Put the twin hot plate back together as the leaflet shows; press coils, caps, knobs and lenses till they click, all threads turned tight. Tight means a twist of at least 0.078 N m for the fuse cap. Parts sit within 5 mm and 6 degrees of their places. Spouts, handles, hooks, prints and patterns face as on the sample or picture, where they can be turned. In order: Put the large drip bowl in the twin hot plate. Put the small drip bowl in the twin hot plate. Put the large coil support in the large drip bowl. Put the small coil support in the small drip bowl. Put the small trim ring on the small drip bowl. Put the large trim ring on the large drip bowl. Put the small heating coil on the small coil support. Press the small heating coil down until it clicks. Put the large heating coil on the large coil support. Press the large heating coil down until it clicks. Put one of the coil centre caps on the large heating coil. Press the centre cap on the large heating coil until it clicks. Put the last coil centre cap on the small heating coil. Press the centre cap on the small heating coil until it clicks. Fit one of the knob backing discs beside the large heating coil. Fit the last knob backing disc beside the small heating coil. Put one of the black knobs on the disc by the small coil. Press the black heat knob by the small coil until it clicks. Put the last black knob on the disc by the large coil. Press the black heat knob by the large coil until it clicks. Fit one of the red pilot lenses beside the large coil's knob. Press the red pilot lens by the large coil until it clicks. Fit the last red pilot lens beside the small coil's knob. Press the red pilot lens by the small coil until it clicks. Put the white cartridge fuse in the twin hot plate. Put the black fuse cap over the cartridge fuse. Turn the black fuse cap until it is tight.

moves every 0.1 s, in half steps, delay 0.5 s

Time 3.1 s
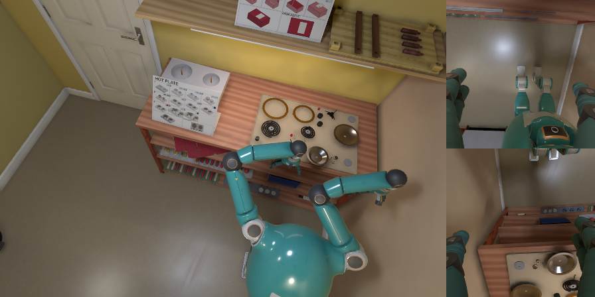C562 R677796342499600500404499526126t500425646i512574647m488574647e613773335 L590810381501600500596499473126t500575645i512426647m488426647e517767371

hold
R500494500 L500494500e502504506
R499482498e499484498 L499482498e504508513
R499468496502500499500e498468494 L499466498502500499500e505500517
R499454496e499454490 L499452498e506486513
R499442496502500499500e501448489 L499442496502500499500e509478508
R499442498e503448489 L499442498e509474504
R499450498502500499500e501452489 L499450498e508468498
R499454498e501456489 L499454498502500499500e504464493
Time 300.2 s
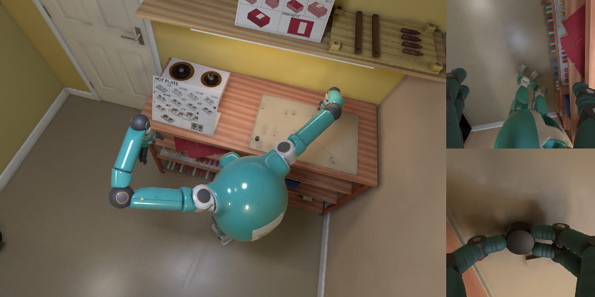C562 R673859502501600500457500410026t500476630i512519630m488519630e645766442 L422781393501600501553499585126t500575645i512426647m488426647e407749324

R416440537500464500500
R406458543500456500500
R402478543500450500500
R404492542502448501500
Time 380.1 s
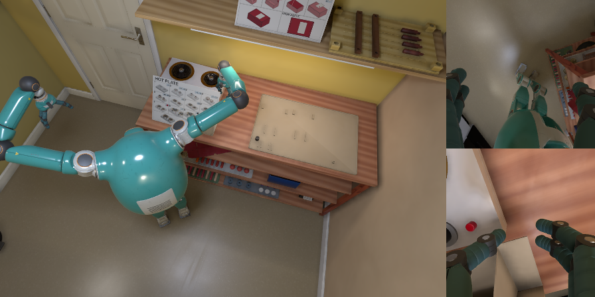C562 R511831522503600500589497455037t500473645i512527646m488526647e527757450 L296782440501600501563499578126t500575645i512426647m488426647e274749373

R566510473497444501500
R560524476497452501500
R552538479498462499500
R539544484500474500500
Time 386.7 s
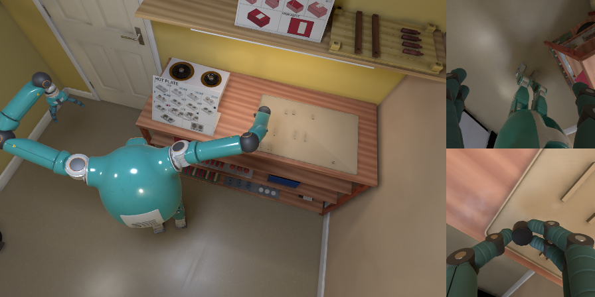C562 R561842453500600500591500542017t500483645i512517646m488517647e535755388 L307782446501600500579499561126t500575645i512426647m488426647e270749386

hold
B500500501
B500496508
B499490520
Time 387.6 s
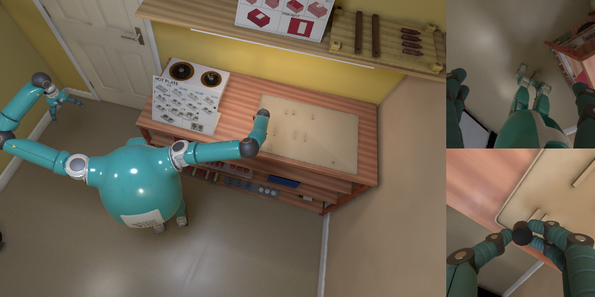C562 R559840448500600500591500542017t500483645i512517646m488517647e535754382 L307782445501600500578499562126t500575645i512426647m488426647e270749385

B499466573
B499467571
B498469567
B498472559
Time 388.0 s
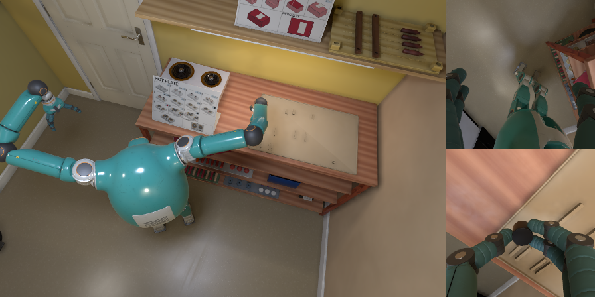C562 R557840469500600500584500554017t500483645i512517646m488517647e541754401 L307782433501600501569499572126t500575645i512426647m488426647e278749368

B498477549
B499483536
B499490522
B500496509
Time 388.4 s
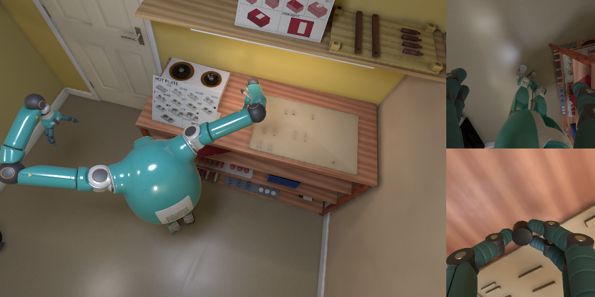C562 R546841503500600500570500571017t500483645i512517646m488517647e546754433 L311782414500600501552499585126t500575645i512426647m488426647e296749344

hold
hold
hold
hold
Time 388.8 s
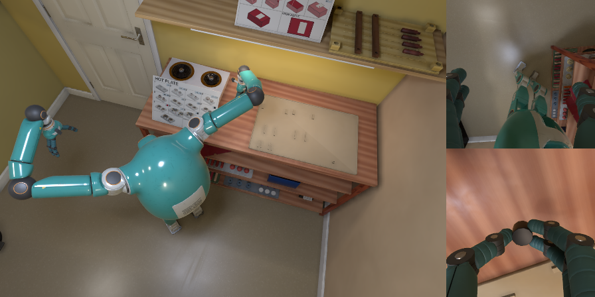C562 R535841525500600500559500581017t500483645i512517646m488517647e545754456 L316782402500600501539499592126t500575645i512426647m488426647e312749330

R497482503
R491462505500498500500
R464450509500492500500
R432452513499486502500
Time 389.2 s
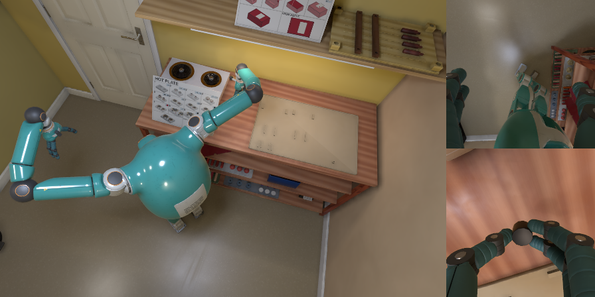C562 R533840527500600500558500582017t500483645i512517646m488517647e545754458 L315782400500600501537499593126t500575645i512426647m488426647e313749329

R402470520499478502500
R386488525500470500500
R379498524500462500500
R379500524502460501500
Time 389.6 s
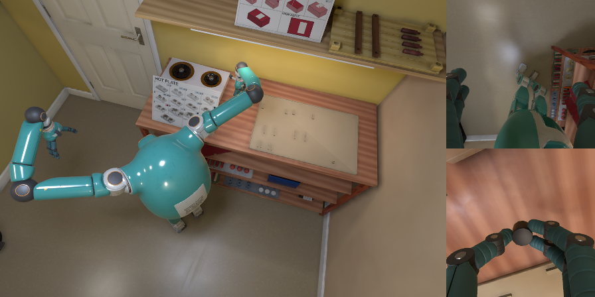C562 R533837528500600500557500582017t500483645i512517646m488517647e545754458 L316782400500600501537499593126t500575645i512426647m488426647e313749329

R380500525502458501500
R379500524502458501500
R379500524502458501500
R380500522500460500500
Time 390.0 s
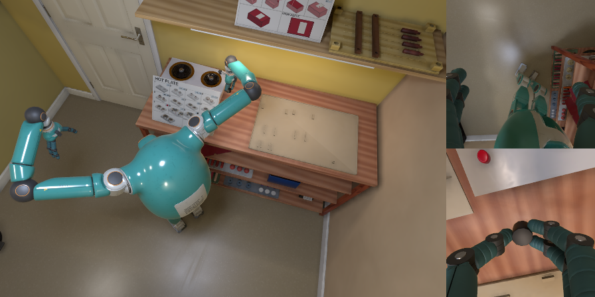C562 R514829531500600500543500590017t500483645i512517646m488517647e542754464 L316782400500600501537499593126t500575645i512426647m488426647e313749329

R384500523500464500500e434514564
R393502523502470501500e431512555
R407504519502478501500e437510544
R427512512500484500500e445510535
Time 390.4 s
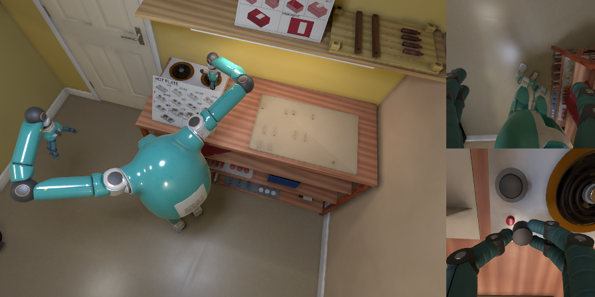C562 R487829536499600501513499599017t500483645i512517646m488517647e533757477 L316782400500600501537499593126t500575645i512426647m488426647e313749329

R457522508
R483526504502498501500
R497522500
hold
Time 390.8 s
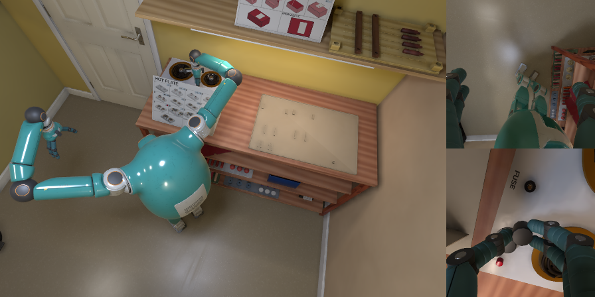C562 R462829541499600501486499599017t500483645i512517646m488517647e519760491 L316782400500600501537499593126t500575645i512426647m488426647e313749329

hold
hold
R502502501
R503506500
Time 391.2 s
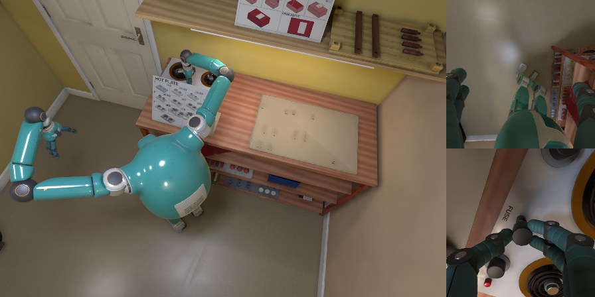C562 R451833543499600501479499598017t500483645i512517646m488517647e510763496 L316782400500600501537499593126t500575645i512426647m488426647e314748329

R501508498
R500510500
R500512500
R500512500
R500512500
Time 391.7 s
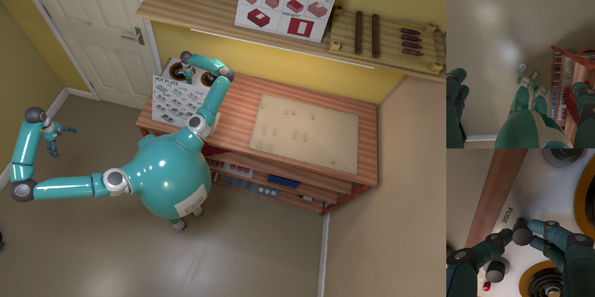C562 R451835543499600501479499598017t500483645i512517646m488517647e510763496 L316782400500600501537499593126t500575645i512426647m488426647e314748329

R500512500
R500512500
R500510500
R500510500
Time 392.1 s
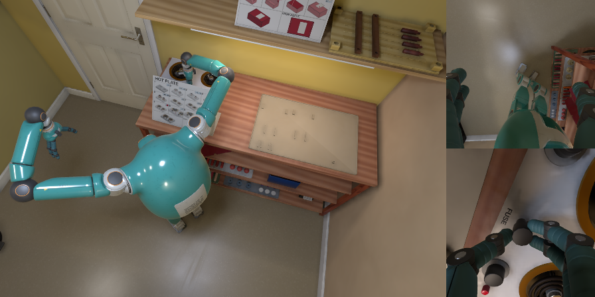C562 R452837542499600501479499598017t500483645i512517646m488517647e510764496 L316782400500600501537499593126t500575645i512426647m488426647e314748329

R500512500t500511496i500493497m500492498
R500500500t500512495i500492497
hold
Rm500491497
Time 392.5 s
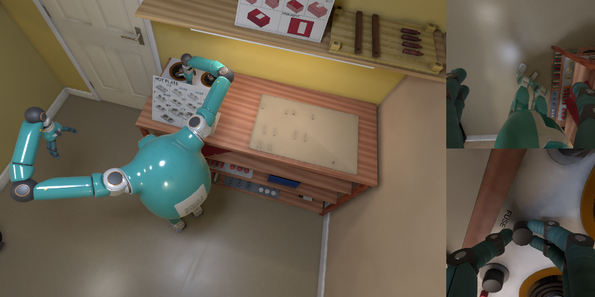C562 R451839542499600501479499598017t500483645i512517646m488517647e510764497 L316782400500600501537499593126t500575645i512426647m488426647e314748329

hold
hold
hold
R502498501
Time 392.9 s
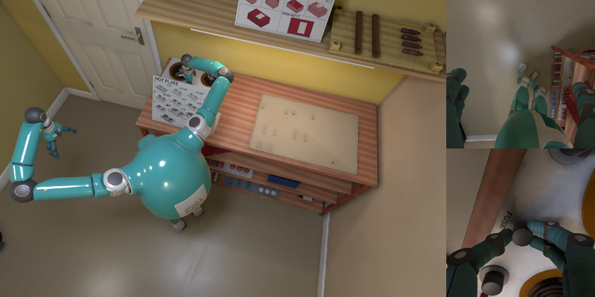C562 R451840542499600501479499598017t500483645i512516646m488517647e510765497 L316782400500600501537499593126t500575645i512426647m488426647e314748329

R503492500
R503488500
R500502500t500513495i500490496m500490497
hold
Ri500491497
hold
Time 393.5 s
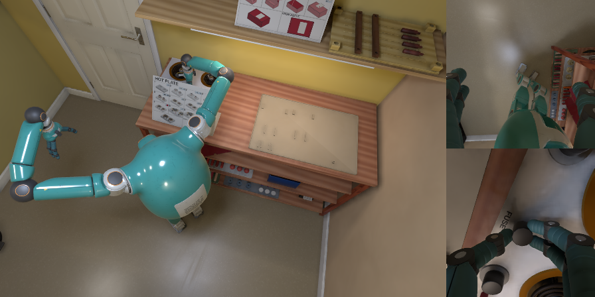C562 R451840542499600501479499598017t500483645i512516646m488517646e510765497 L316782400500600501537499593126t500575645i512426647m488426647e314748329

hold
hold
R502498501t500508497i500494498m500493498
R502494501
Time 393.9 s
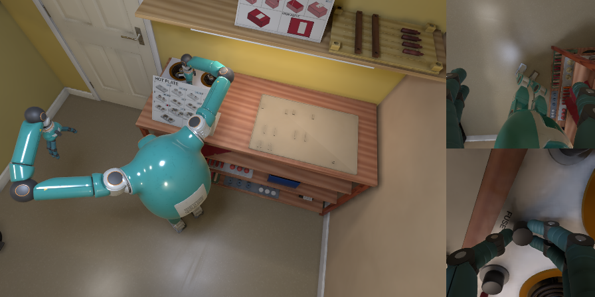C562 R451840542499600501479499598017t500483645i512516646m488517647e510765497 L316782400500600501537499593126t500575645i512426647m488426647e314748329

R503490500t500509497i500493498
R500500500t500511496i500492497m500492498
hold
hold
Rm500491497
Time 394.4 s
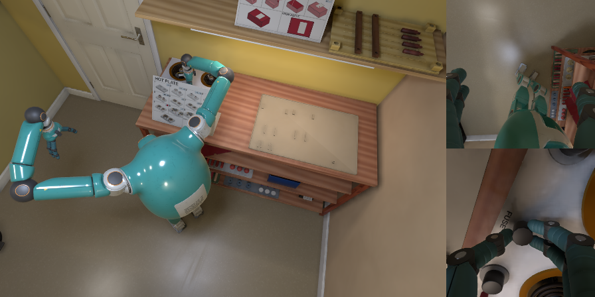C562 R451840542499600501479499598017t500483645i512517646m488517647e510765497 L316782400500600501537499593126t500575645i512426647m488426647e314748329

hold
hold
Rt500509497i500494498m500493498
R503494500
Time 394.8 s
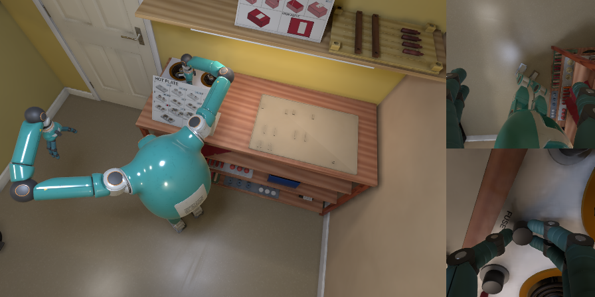C562 R451840542499600501479499598017t500483645i512516646m488517647e510765497 L316782400500600501537499593126t500575645i512426647m488426647e314748329

R504490501
R500500500t500510496i500492497m500492498
Rt500511495m500491497
hold
Ri500492497
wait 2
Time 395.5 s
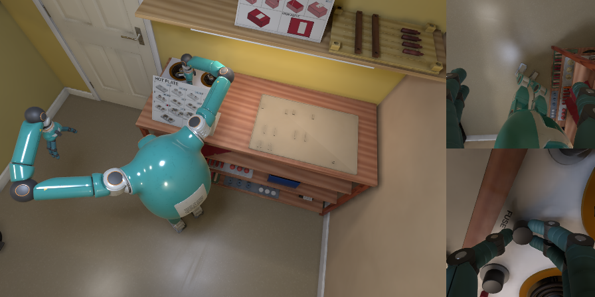C562 R451839542499600501479499598018t500483646i512517647m488518647e510765497 L316782400500600501537499593126t500575645i512426647m488426647e313749329

Rt500512496i500491497m500490497
R503496500t500513495i500490496
R504490501
R506486499
R500500500
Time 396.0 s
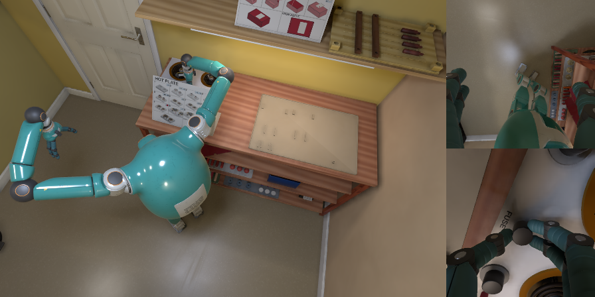C562 R451840542499600501479499598017t500483645i512516646m488517647e510765497 L316782400500600501537499593126t500575645i512426647m488426647e314748329

hold
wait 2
R500502500
hold
R501498498t500508497i500493498m500492497
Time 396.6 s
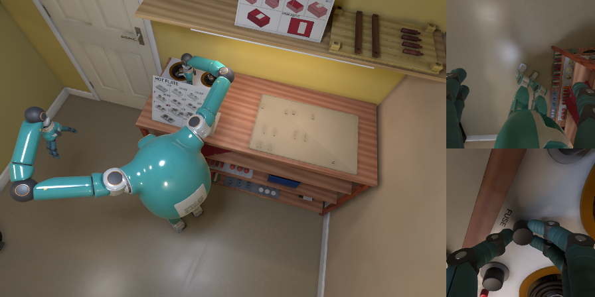C562 R452839543499600501479498598017t500483645i512516646m488517647e511764497 L316782400500600501537499593126t500575645i512426647m488426647e314748329

R503494500
R503490500
R503488500
R503492500
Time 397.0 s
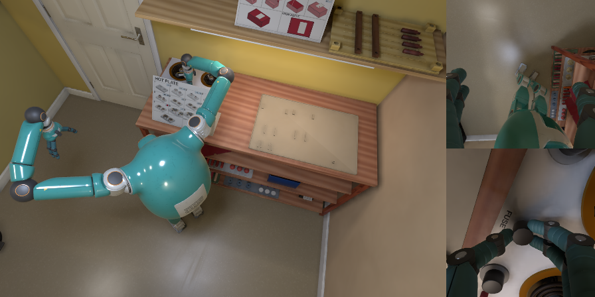C562 R452839542499600501479499598017t500483645i512516646m488517647e510765497 L316782400500600501537499593126t500575645i512426647m488426647e313748329

R500502500
R500510500
R500512500
R500512500
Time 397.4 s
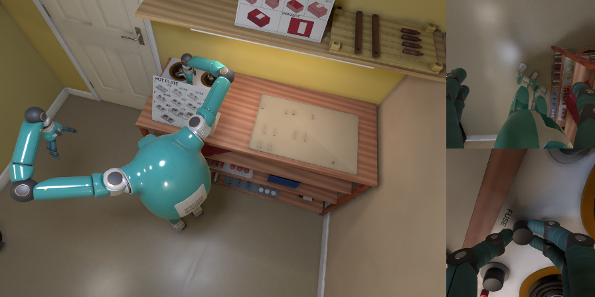C562 R452838542499600501479499598017t500483645i512517646m488517647e511764496 L316782400500600501537499593126t500575645i512426647m488426647e313748329

R500500500t500511496
hold
R500500500m500492498
hold
